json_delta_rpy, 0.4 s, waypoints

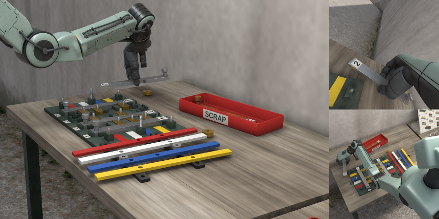R 765 89 54, 12 -1 -99, 43 90 4, 23, tips 19 34 148, 31 76 150, 8 77 150, -13 50 69. Base. Camera -262 -1365 501, 59 75 -30, 78 -62 1

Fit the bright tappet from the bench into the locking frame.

{"arm": {"position": {"x": -2.9, "y": -7.2, "z": 17.3}, "rotation": {"roll": 0.0, "pitch": 0.0, "yaw": -0.7}, "grip": 0.08, "thumb": {"thumb_x": 4.8, "thumb_y": 39.9, "thumb_z": -16.2}, "index": {"index_x": -3.1, "index_y": -21.6, "index_z": -8.2}, "middle": {"middle_x": -1.2, "middle_y": -18.6, "middle_z": -8.4}, "ring": {"ring_x": 0.0, "ring_y": 2.0, "ring_z": -1.0}}, "base": {"forward": -0.1, "left": 0.0, "turn_left": 0.0}}
